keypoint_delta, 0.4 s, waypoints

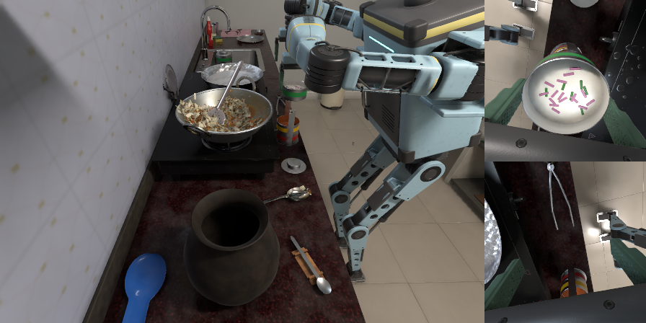R 211 382 1225, -1 100 -1, 100 1 2, 110. L 196 407 963, 0 100 -1, -100 0 -1, 93. Base. Camera 1453, -1 62 78, 100 1 0

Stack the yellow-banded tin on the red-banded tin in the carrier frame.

R501498509500500502500500502 L499522520506501501494501501 B500500500
